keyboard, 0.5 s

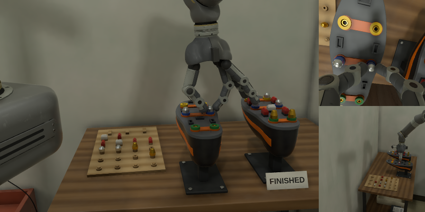R 125 247 794, 7 100 1, 98 -7 18, 13, tips 0 -20 176, 30 110 168, 0 16 178, -30 110 168. Base. Camera 427, -1 30 95, 100 3 0

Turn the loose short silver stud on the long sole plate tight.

> e62 x13
